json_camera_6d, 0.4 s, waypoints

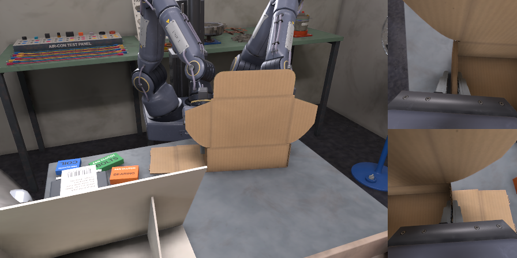R 30 58 850, 6 100 -7, -99 5 -10, 2. L 251 48 889, 4 100 -9, -100 3 -4, 19. Base. Camera 495, -1 -88 -47
{"right": {"position": [0.030, 0.058, 0.850], "rotation": [0.099, -0.071, -0.993, -0.993, 0.050, -0.103], "gripper": 0.002}, "left": {"position": [0.251, 0.048, 0.889], "rotation": [0.037, -0.090, -0.995, -0.999, 0.033, -0.040], "gripper": 0.019}, "base": [0.000, 0.000, 0.000]}

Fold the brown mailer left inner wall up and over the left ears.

{"right": {"position": [0.026, 0.072, 0.858], "rotation": [0.118, -0.043, -0.992, -0.993, 0.012, -0.118], "gripper": 0.000}, "left": {"position": [0.252, 0.057, 0.884], "rotation": [0.039, -0.036, -0.999, -0.999, 0.036, -0.040], "gripper": 0.015}, "base": [0.000, 0.000, 0.001]}
